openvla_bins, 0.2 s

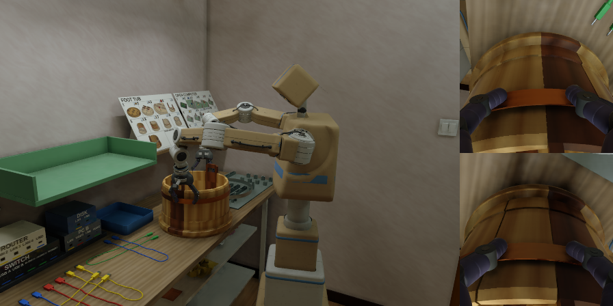R -141 129 1764, -5 100 -4, 99 5 -11, 61, tips 0 -39 146, 0 39 147. L -192 204 1441, 3 87 49, -98 -6 18, 61, tips 0 39 146, 0 -39 147. Base. Camera 716, 2 -97 -24

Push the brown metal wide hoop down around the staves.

128 129 128 128 128 128 92 128 128 128 128 128 128 128 129 128 128 128 128 92 128 128 128 128 129 128 128 128 128
